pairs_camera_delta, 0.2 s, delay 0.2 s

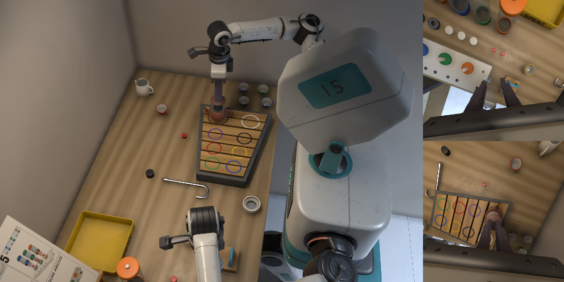R 24 -156 1415, 0 63 78, 3 -78 63, 12. L -16 330 1047, 0 63 78, -34 -73 59, 41. Base. Camera 1159, -1 -63 -78

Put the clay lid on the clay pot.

R: position x=+0 y=+5 z=+6 rotation rx=+0.1 ry=+0.0 rz=+0.1 grip=-4 | base forward=+0 left=+0 turn_left=+0.0
